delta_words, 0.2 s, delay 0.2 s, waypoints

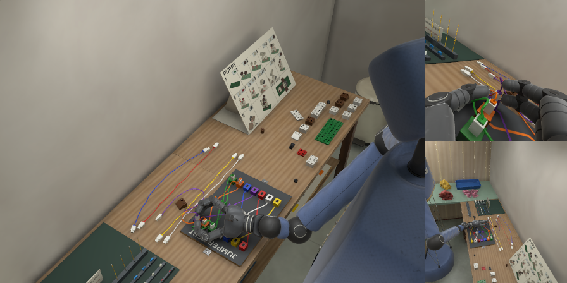R -69 1393 1065, -94 16 29, 20 -41 89, 21, tips 0 -23 158, 15 20 160, -15 20 160. Base. Camera 1445, -1 69 72, 100 1 0

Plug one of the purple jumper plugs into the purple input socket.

R up 2 close 2t500503501i500500500m500499501 B500501500
